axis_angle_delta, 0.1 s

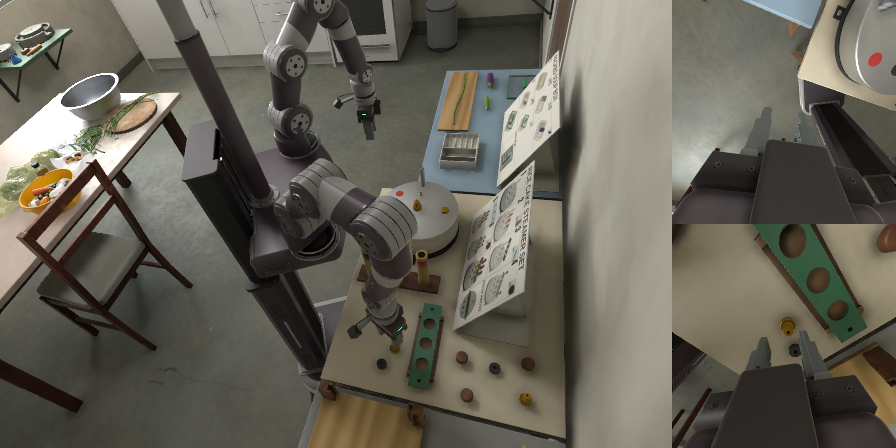R 184 -355 74, 0 0 -100, 55 -84 0, 42. L 291 304 228, 0 0 -100, -32 -95 0, 36. Base. Camera 181 -862 1116, -6 67 -74, 97 -15 -21

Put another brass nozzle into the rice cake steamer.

right position: 0.0 -0.1 -0.2
